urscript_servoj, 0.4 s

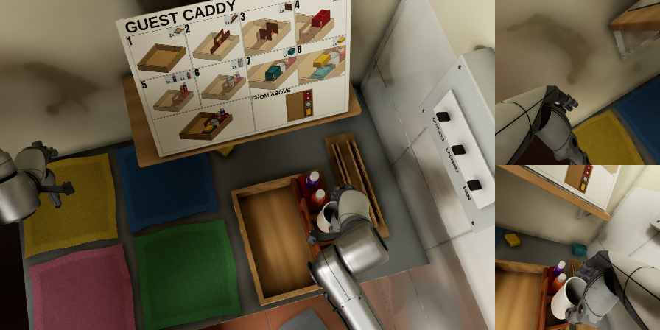R joints -30 64 32 127 50 -74 49, 399 -632 1057, 5 8 -100, 83 -55 0, 50, tips 13 17 134, 25 83 136, 6 83 135, -11 77 131. L joints 112 28 -108 81 -99 54 -96, 673 -53 1100, 0 0 -100, -100 0 0, 104, tips 9 10 133, 25 -112 135, 6 -113 135, -11 -113 131. Torso joints 809. Base. Camera 229 -355 2083, 32 -12 -94, -32 -95 1
servoj([-0.5236, 1.1155, 0.5666, 2.2147, 0.8812, -1.2981, 0.8535]) # right
rq_move(131) # right
set_thumb([0.013, 0.017, 0.134]) # right
set_index([0.025, 0.083, 0.136]) # right
set_middle([0.006, 0.083, 0.135]) # right
set_ring([-0.011, 0.077, 0.131]) # right
servoj([1.9618, 0.4920, -1.8934, 1.4177, -1.7303, 0.9385, -1.6747]) # left
rq_move(0) # left
set_thumb([0.009, 0.010, 0.133]) # left
set_index([0.025, -0.112, 0.135]) # left
set_middle([0.006, -0.113, 0.135]) # left
set_ring([-0.011, -0.113, 0.131]) # left
set_torso([0.809])
set_base([0.000, 0.000, 0.0000])

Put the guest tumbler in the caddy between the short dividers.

servoj([-0.5163, 1.0683, 0.4826, 2.1918, 0.7921, -1.2492, 0.8521]) # right
rq_move(167) # right
set_thumb([0.014, 0.031, 0.132]) # right
set_index([0.024, 0.074, 0.135]) # right
set_middle([0.006, 0.077, 0.134]) # right
servoj([1.9617, 0.4917, -1.8938, 1.4181, -1.7313, 0.9385, -1.6734]) # left
set_base([0.000, 0.000, -0.0001])
